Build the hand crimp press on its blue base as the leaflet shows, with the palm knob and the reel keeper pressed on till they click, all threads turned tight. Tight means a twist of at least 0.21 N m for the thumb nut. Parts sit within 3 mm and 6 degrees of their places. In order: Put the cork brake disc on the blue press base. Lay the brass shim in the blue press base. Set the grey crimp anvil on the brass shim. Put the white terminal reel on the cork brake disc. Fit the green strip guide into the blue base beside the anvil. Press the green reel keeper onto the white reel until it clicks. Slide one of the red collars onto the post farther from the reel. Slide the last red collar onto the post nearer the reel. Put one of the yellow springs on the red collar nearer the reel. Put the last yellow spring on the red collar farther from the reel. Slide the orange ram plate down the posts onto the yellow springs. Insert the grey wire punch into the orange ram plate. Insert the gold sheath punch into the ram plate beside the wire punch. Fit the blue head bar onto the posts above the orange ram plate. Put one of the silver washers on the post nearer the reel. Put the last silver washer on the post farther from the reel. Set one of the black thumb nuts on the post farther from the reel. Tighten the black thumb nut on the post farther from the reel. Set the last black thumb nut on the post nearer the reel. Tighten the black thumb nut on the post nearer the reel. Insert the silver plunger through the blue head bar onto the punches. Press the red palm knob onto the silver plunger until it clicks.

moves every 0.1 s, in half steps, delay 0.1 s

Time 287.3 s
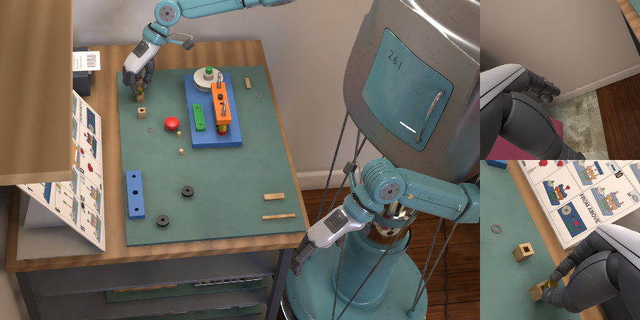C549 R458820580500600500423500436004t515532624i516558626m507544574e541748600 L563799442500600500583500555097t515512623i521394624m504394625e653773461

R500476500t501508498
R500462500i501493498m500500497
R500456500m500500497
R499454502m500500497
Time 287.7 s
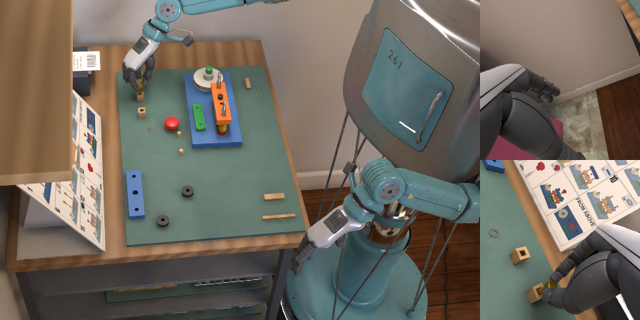C549 R458816580500600500423500436003t515533624i516557625m507544571e542747603 L563799442500600500583500555097t515512623i521394624m504394625e653773461

R500460500
R500472500m500500497
R500486500
R500496500
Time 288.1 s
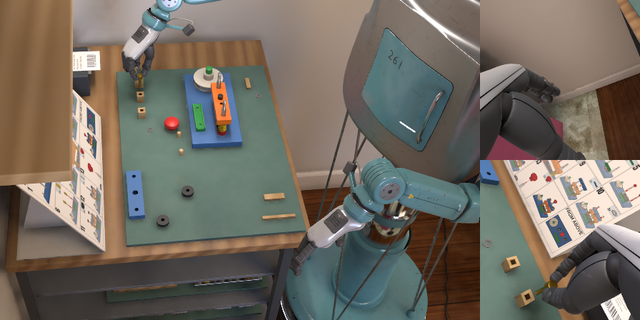C549 R458808580500600500423500436003t515533624i516557625m507544568e543744608 L563799442500600500583500555097t515512623i521394624m504394625e653773461

Rm500500497
hold
R501498498
R516492493m500501498
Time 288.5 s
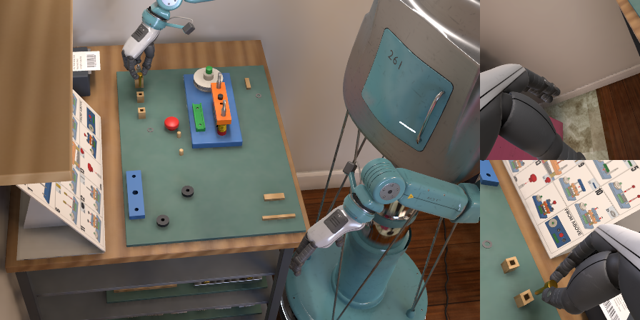C549 R458807580500600500423500436003t515533624i516557625m507544564e543744608 L563799442500600500583500555097t515512623i521394624m504394625e653773461

R537482487
R563478478501500498500
R582478468
R592478462
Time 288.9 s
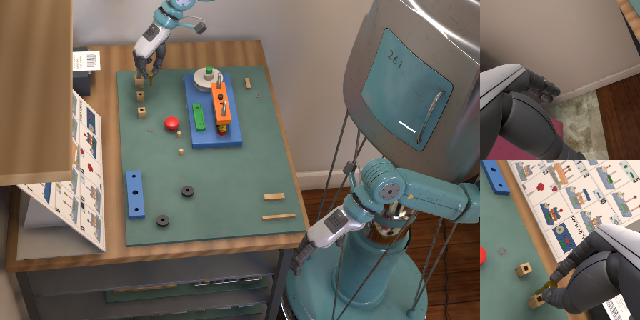C549 R467803576500600501423500436004t515533624i516557625m507545563e549743614 L563799442500600500583500555097t515512623i521394624m504394625e653773461

R595478462
R595476462
R596478464
R596478464e565512513
